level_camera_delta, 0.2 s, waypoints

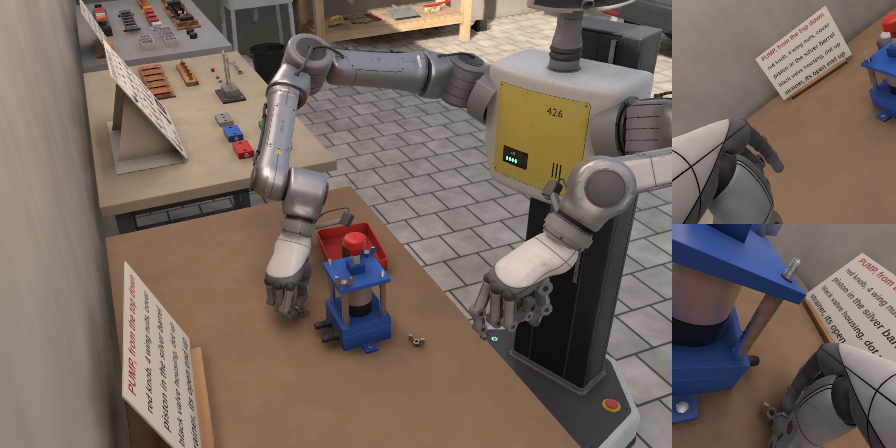R -114 777 1003, 0 100 0, -41 0 -91, 0, tips 18 40 123, 19 64 124, 7 47 80, -11 44 72. L 217 612 740, 0 100 0, 93 0 37, 41, tips 13 -11 130, 16 -90 131, 7 -47 80, -11 -43 71. Camera 785, -2 51 86, 100 5 0

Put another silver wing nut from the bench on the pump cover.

R500500500t501506500i501495500m499500500r500500500 L500500500500500500499t500500500i500500500m500500500r500499500
